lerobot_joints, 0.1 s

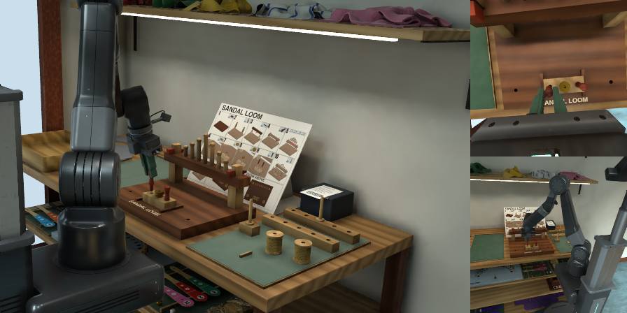R joints -53 34 105 -22 34 70, 419 294 121, 26 0 -97, -1 -100 0, 16. Torso joints 480. Base. Camera -524 -1056 626, 66 70 -26, 73 -68 5
{"j1.pos": -52.5, "j2.pos": 33.8, "j3.pos": 105.0, "j4.pos": -21.7, "j5.pos": 33.9, "j6.pos": 70.2, "grip.pos": 15, "t1.pos": 480.4, "forward.pos": 0.0, "left.pos": 0.0, "turn_left.pos": 0.0}

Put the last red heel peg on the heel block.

{"j1.pos": -52.4, "j2.pos": 33.9, "j3.pos": 105.4, "j4.pos": -22.0, "j5.pos": 33.4, "j6.pos": 70.4, "grip.pos": 0, "t1.pos": 480.4, "forward.pos": 0.0, "left.pos": 0.0, "turn_left.pos": 0.0}
